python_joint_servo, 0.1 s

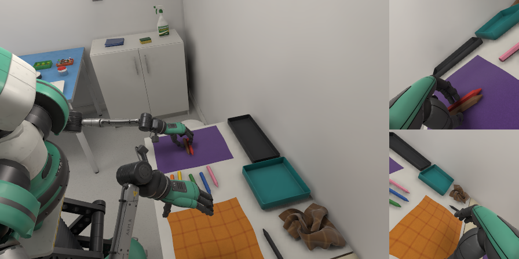R joints 54 50 -44 134 41 -98 60, 444 -143 204, 0 0 -100, 100 0 0, 96, tips 15 -12 123, 21 106 124, 4 106 125, -13 107 122, -28 104 102. L joints 0 45 -8 111 18 -42 31, 526 319 26, 31 1 -95, -95 0 -31, 24, tips 15 -27 124, 24 -66 125, 7 -66 125, -10 -40 65, -22 -39 57. Torso joints 237. Base. Camera 403 -542 802, 15 77 -63, 97 -24 -5
right.servo_j([0.943, 0.874, -0.776, 2.340, 0.723, -1.715, 1.046])
right.gripper.move(0.096)
right.move_thumb(0.015, -0.012, 0.123)
right.move_index(0.021, 0.106, 0.124)
right.move_middle(0.004, 0.106, 0.125)
right.move_ring(-0.013, 0.107, 0.122)
right.move_little(-0.028, 0.104, 0.102)
left.servo_j([0.004, 0.792, -0.131, 1.940, 0.308, -0.737, 0.545])
left.gripper.move(0.024)
left.move_thumb(0.015, -0.027, 0.124)
left.move_index(0.024, -0.066, 0.125)
left.move_middle(0.007, -0.066, 0.125)
left.move_ring(-0.010, -0.040, 0.065)
left.move_little(-0.022, -0.039, 0.057)
torso.move(0.237)
base.move(0.000, 0.000, 0.000)

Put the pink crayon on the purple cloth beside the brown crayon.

left.servo_j([0.005, 0.797, -0.128, 1.948, 0.314, -0.745, 0.545])
left.move_thumb(0.015, -0.028, 0.124)
left.move_little(-0.021, -0.039, 0.059)
